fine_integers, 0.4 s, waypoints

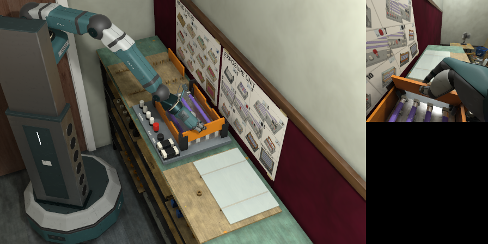R -112 -768 945, 38 -57 -73, -85 -52 -4, 0, tips 15 34 124, 17 52 125, 6 45 63. Base. Camera -1446 -933 2225, 72 14 -68, 19 -98 0
-11219,-76819,94491,23069,-13132,9334,0,1454,3398,12382,1659,5214,12491,647,4492,6287,0,0,0

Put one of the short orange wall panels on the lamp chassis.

-11235,-76900,93705,23051,-13145,9312,0,1596,4235,12195,1786,4447,12244,641,4466,6358,-1,0,-2
